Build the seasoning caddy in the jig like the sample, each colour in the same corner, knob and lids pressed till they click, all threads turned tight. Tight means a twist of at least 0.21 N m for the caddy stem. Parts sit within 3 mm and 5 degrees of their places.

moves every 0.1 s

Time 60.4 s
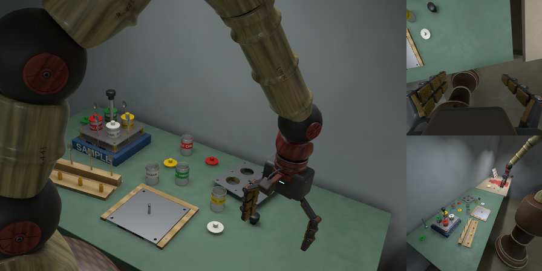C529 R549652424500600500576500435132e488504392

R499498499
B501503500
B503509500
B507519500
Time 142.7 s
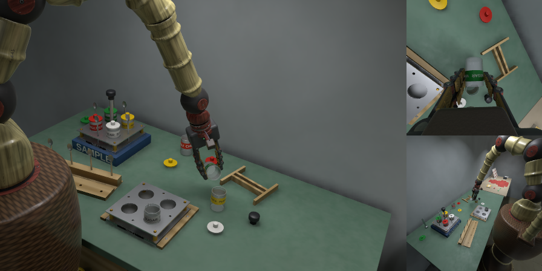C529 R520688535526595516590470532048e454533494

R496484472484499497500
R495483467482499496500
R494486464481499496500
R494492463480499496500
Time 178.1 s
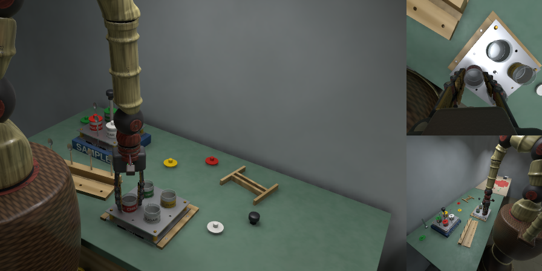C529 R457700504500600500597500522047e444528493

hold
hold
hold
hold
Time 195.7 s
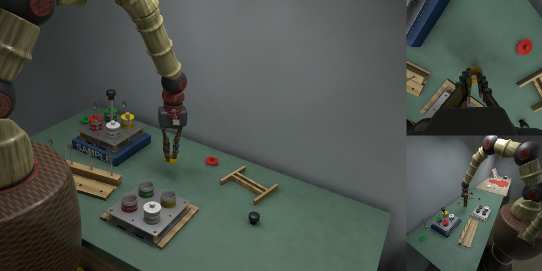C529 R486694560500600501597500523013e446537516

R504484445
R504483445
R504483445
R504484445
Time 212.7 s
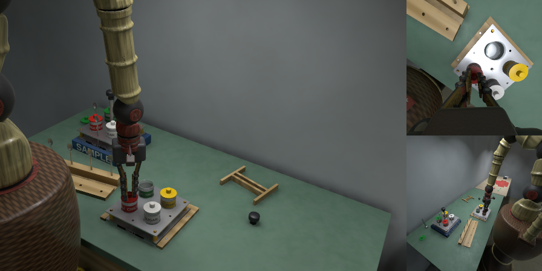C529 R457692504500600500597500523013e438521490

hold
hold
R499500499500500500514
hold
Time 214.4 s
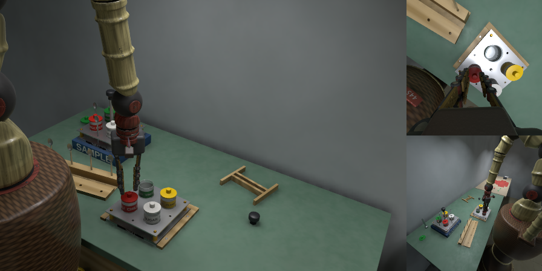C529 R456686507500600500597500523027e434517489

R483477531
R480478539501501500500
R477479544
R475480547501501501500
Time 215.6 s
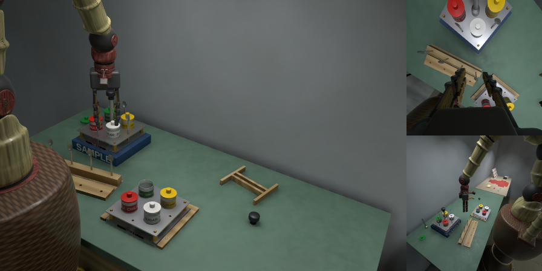C529 R431662564501600499598499518045e409509505

R476480547501501501500
R476480547501501501500
R476480546501501501500
R476481546501501501500
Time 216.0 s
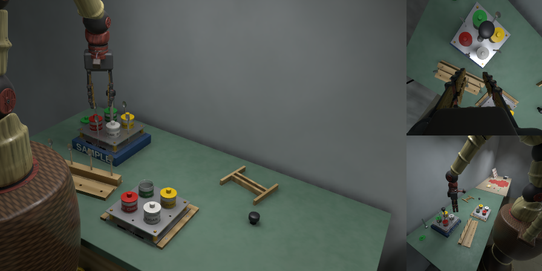C529 R422655584501600499599500517045e404511512

R476482547
R476487547501501501500
R476494546
R477503544500502500500
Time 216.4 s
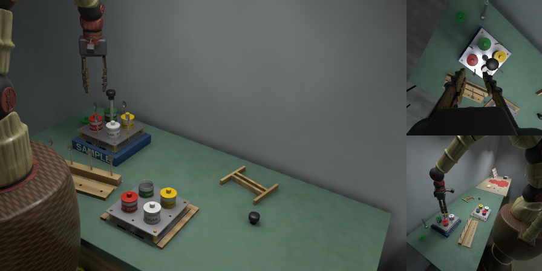C529 R413651605500600499599500516045e400516522

R478512542
R479522539501501500500
R480528537
R481533535501501501500
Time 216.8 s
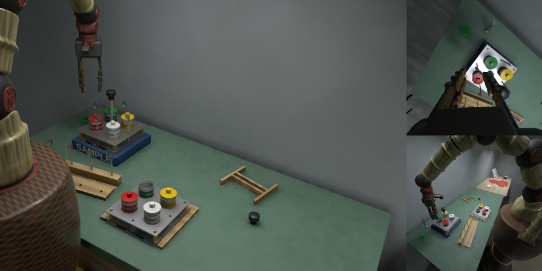C529 R405661622501600499599500514045e397528535

R482536534
R482538534502501500500
R482538534502501500500
R482538534
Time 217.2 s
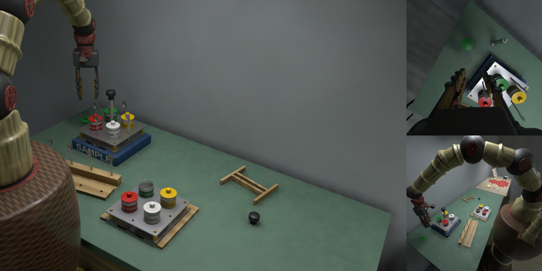C529 R399677638500600499599500512045e394547548

R482539534501501500500
R483539533
R485540530502501500500
R487538524502501501500
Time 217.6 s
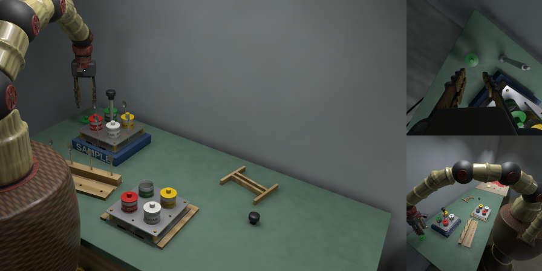C529 R392694652501600499599500511045e390570559

R491532517502501501500
R495522511
R498514505
R499507501
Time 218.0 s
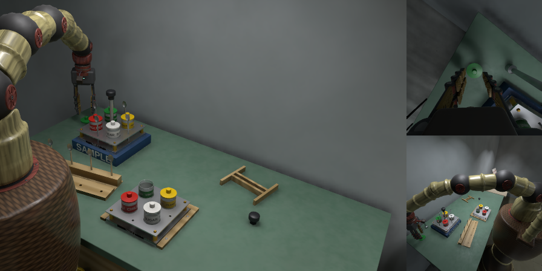C529 R390703657500600499599500510045e389585562

hold
hold
hold
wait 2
R501497497
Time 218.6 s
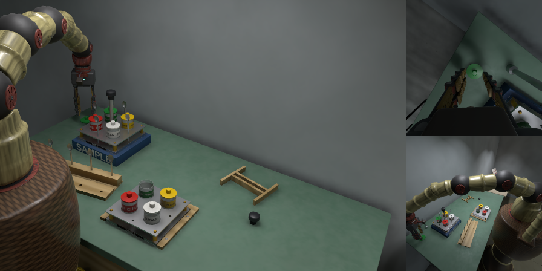C529 R390704657500600500599500510045e389586562

hold
hold
hold
hold
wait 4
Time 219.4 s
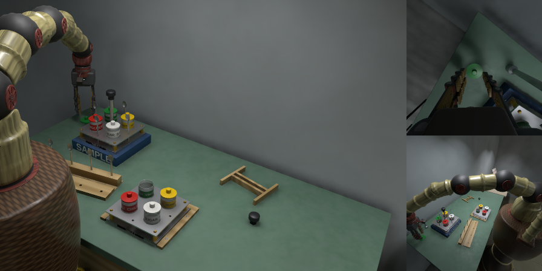C529 R390704657500600500599500510045e389586562

R501503498
R501509498
R501513497
R500511498
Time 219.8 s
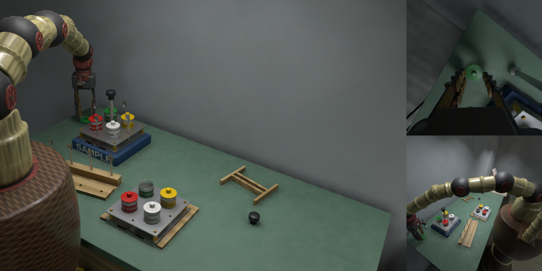C529 R391708657500600500599500510045e389589562

R500508498
R500505498500501500460
R500503498500501500460
R500501498501500500460
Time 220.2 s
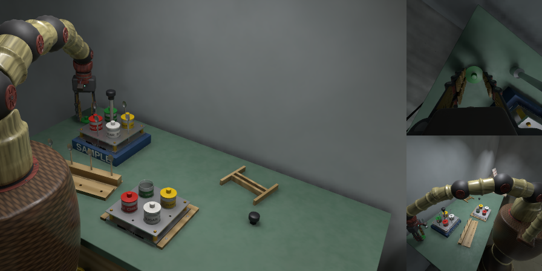C529 R391711657500600500600500509045e389593563

R500500497
hold
R500499497500500500490
R500499498500500500467
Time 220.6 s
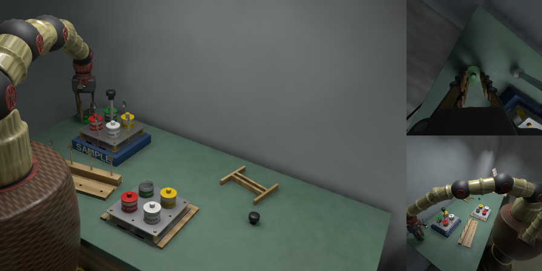C529 R391711657500600500600500510030e389593562

hold
hold
hold
hold
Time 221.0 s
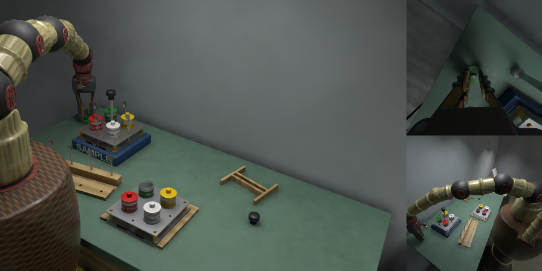C529 R390711657500600500600500510018e389593563

hold
hold
R501488497
R501478496
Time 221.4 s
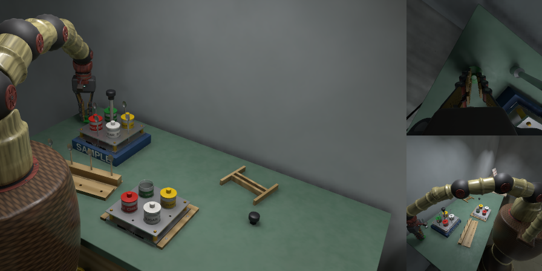C529 R391710657500600500600500510014e389592562

R504465493
R507460486
R512454480
R516452475
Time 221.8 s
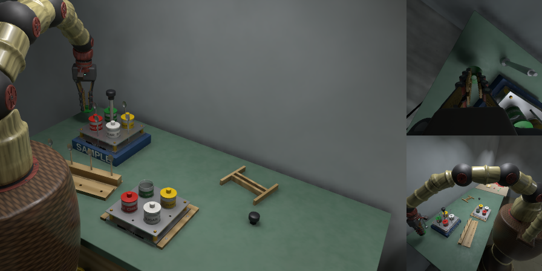C529 R393696652500600501600500510013e390574559

R519452470
R521453468
R522453467
R522454467
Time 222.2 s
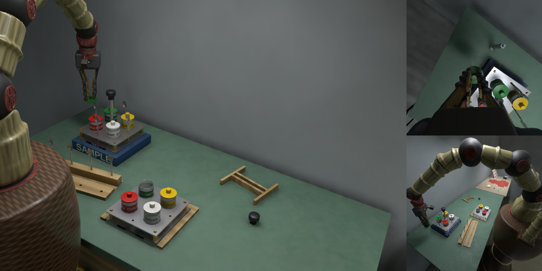C529 R401675638500600501600500510013e394550550

R521454466
R521454466
R521455466
R523457465
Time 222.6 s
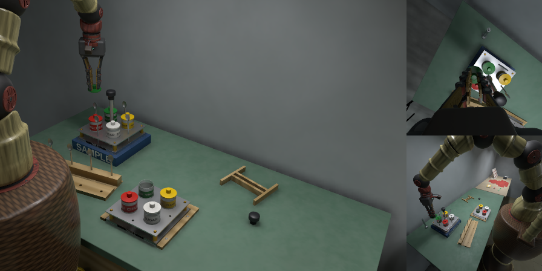C529 R409658624500600501600500510013e398531538

R525462463
R526469460
R528479457
R529489454
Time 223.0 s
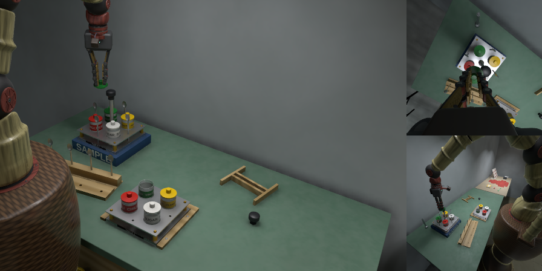C529 R419647607500600501600500510013e402517524

R531499453
R532506452
R531513452
R530515453499500499500
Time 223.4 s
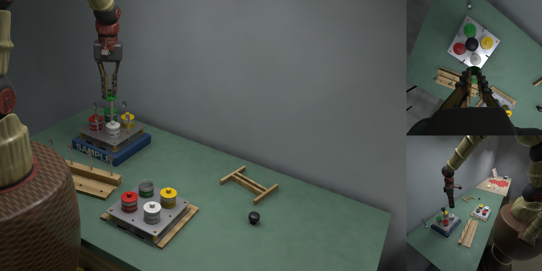C529 R430651588499600501600501510013e407511513

R530518453
R530518453
R530519452
R530519452
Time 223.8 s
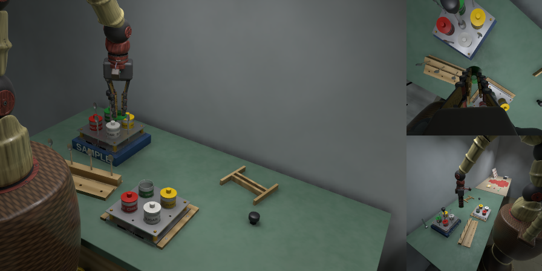C529 R440658571500600501600500510013e412510507

R530519452
R530519453
R530519453
R530519453
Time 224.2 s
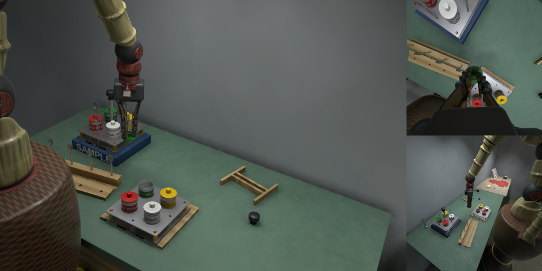C529 R451667551499600501600501510013e420511501

R530519453
R530520454
R528523457
R525525462
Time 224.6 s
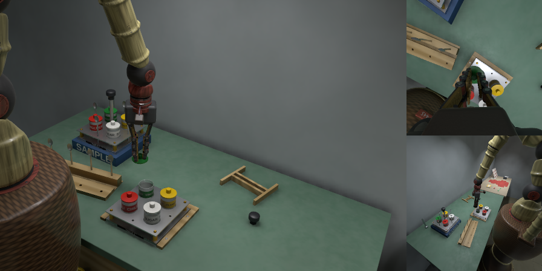C529 R463677530499600501600501510013e429514496

R519524470
R514519478
R508513486
R504508492
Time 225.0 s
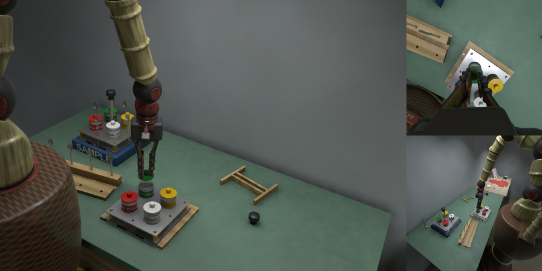C529 R468685522500600500600500510013e437519495

R501504497
hold
hold
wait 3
R500499500
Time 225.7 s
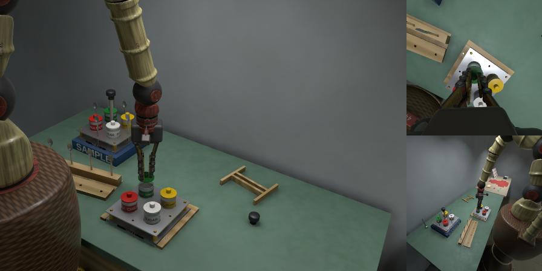C529 R468686522500600500600500510013e438520495

hold
hold
hold
hold
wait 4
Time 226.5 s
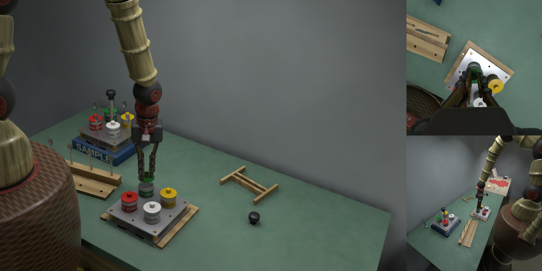C529 R468686522500600500600500510013e438520495

R500503499
R500507498
R500509498
R500508498
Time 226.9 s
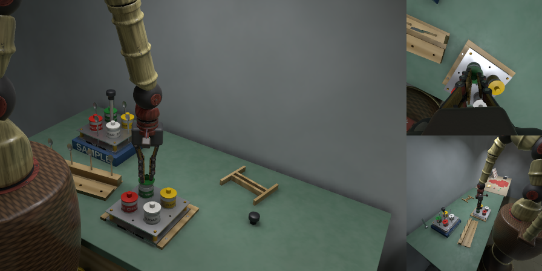C529 R469689522500600500600500510013e439522496

R499506498
R499505499
R499506499
R499508498
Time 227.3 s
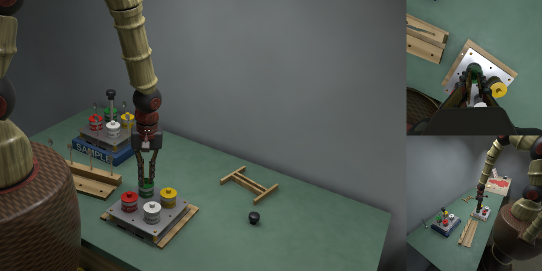C529 R468692522500600500600500510013e440525498

R499508498
R498511497
R498513497
R497516496
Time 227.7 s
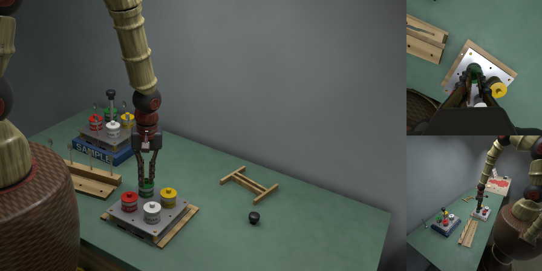C529 R468692522500600500600500510013e441525498

hold
hold
R498512497
R499507498
R499503498
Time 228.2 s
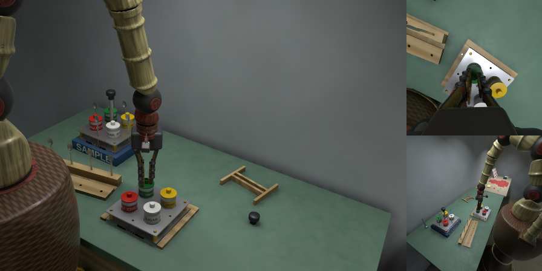C529 R468692522500600500600500510013e441525498

R499500499
hold
hold
hold
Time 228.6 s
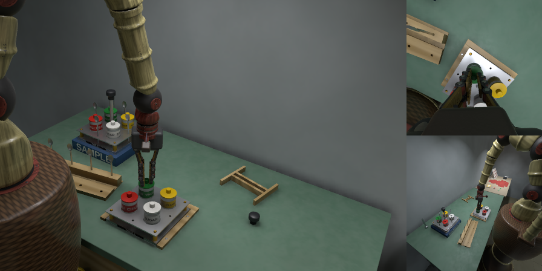C529 R469692522500600500600500510013e441525498

R499500498500500500514
hold
hold
hold
hold
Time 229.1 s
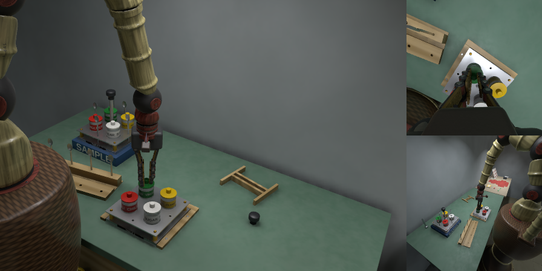C529 R469692522500600500600500510016e441525498

hold
hold
hold
R499497498
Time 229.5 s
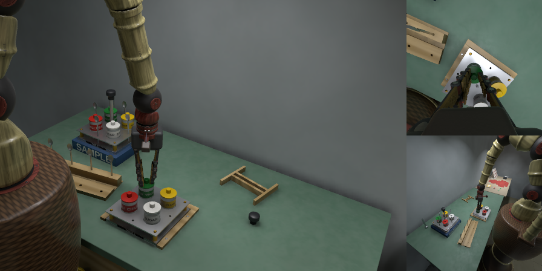C529 R469692522500600500600500510026e440525498

R499491498
R498484503500499500508
R495478512500497500500
R490476522500494500500
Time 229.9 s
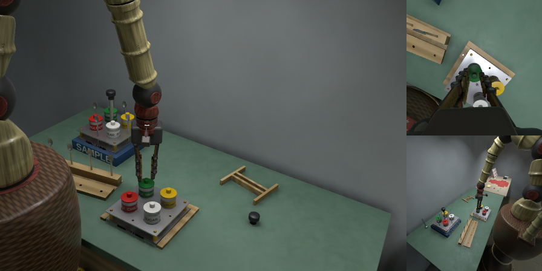C529 R468687524500600500599500512027e437521497

R485475531500492500500
R482474539500490500500
R480475544500488500500
R479476547500487501500
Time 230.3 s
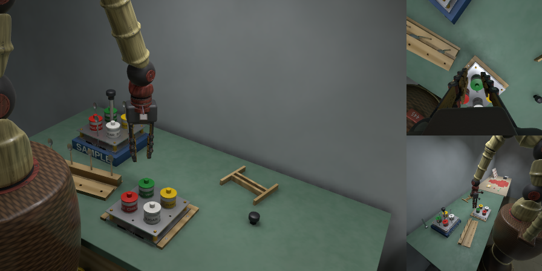C529 R462677539501600499597499525035e429516501

R479477548501487501500
R480477549501487501500
R480477548501486501500
R480476548501486501500
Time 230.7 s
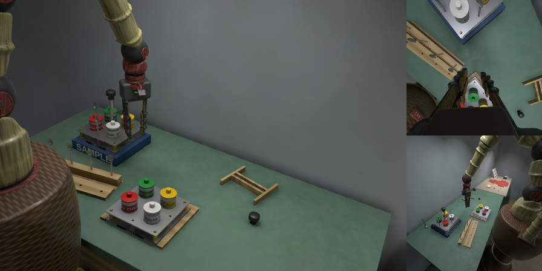C529 R455668560501600500590500543035e421515507

R479477547501487501500
R479477548500487500500
R479476548500487500500
R479476547501487500500
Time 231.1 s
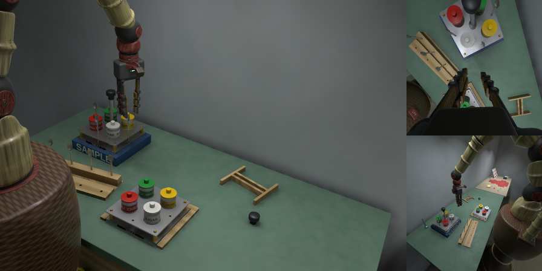C529 R447659581501600499581500559035e416515514

R480477547501487501500
R480479547501487501500
R479482548501487501500
R479487549501487500500
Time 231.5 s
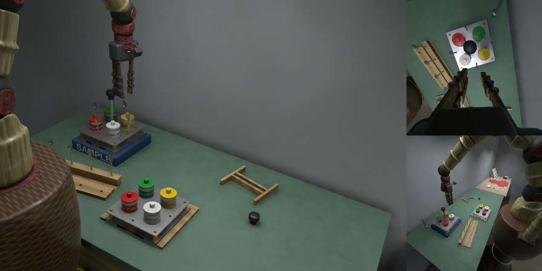C529 R440651601500600499568500573035e412518522

R478492550501487500500
R478499549501487500500
R479506548501487500500
R480514547501487500500
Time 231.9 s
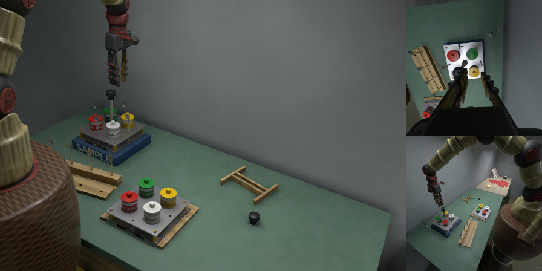C529 R432651623501600499554500584035e409529535

R480519546501487501500
R481524544501487501500
R481526543501487500500
R482529541502487500500
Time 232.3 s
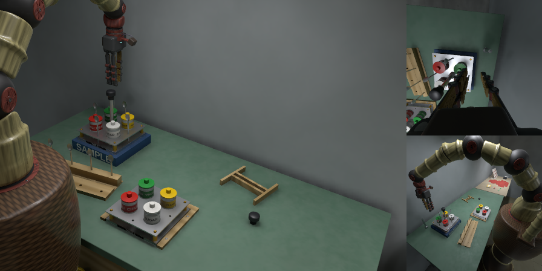C529 R425660643500600498537501593035e406547549

R483531537502487500500
R487531530502488500500
R491527522501490500500
R494520514501493500500
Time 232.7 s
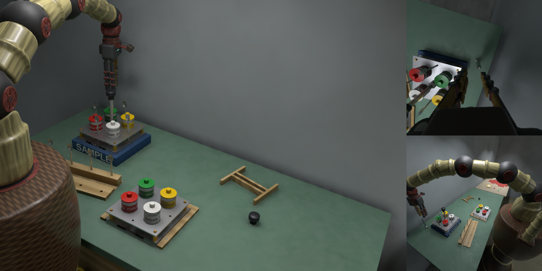C529 R420673657500600499521501598035e404569558

R496513507502496500500
R498506502502498500500
R500500498
hold
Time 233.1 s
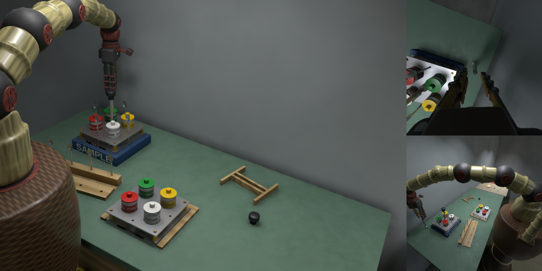C529 R419677660500600500517500599035e404574560

hold
hold
hold
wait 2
R501497496
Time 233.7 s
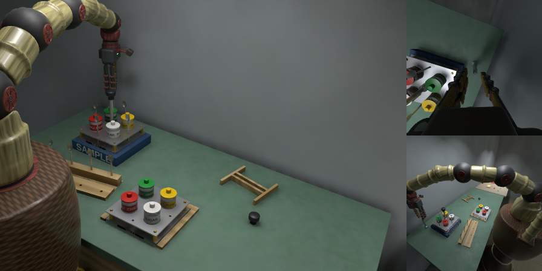C529 R419677660500600500517500599035e404574560

hold
hold
hold
hold
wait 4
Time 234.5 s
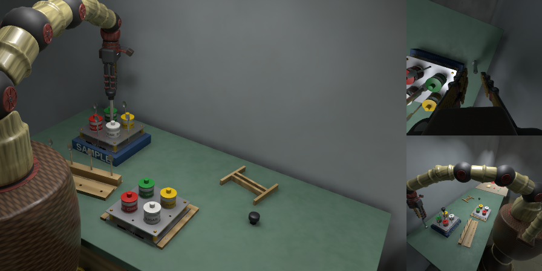C529 R419677659500600500517500599035e404574560

R499500498
R499504499
R499513500
R500520500
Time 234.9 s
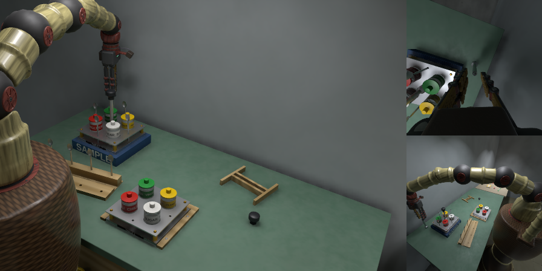C529 R419681660500600500517500599035e404577560

R500523499
R500519498
R500513497
R500508497501499500465
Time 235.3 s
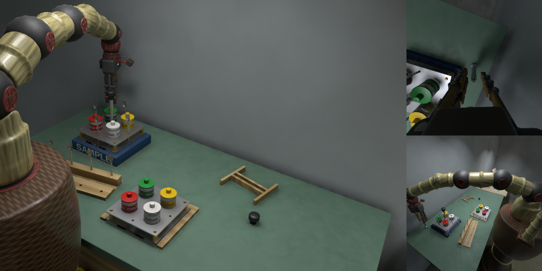C529 R419688661500600500517500599035e404584561

R500505496
R500503496500500500500
hold
R500499497
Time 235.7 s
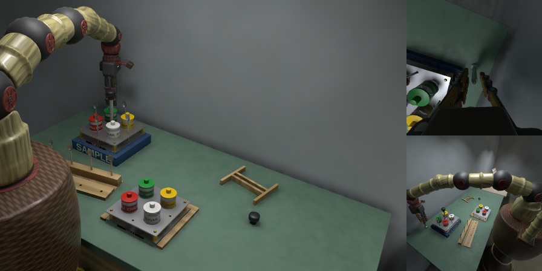C529 R419691661500600500516500599026e404586562

hold
hold
hold
hold
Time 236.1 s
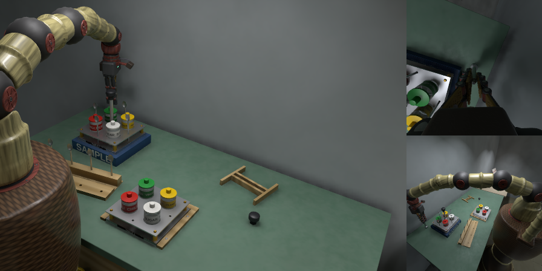C529 R419691661500600500516500599012e404586562

R500487497
R501477496
R503464492
R505460484500498500500
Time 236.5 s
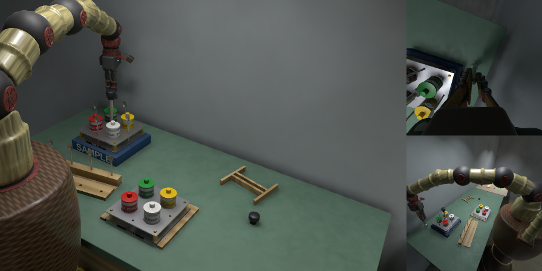C529 R420682659501600500516500599012e404578561

R508453479500497500500
R510450473499497500500
R512450469499497500500
R513451466499496500500
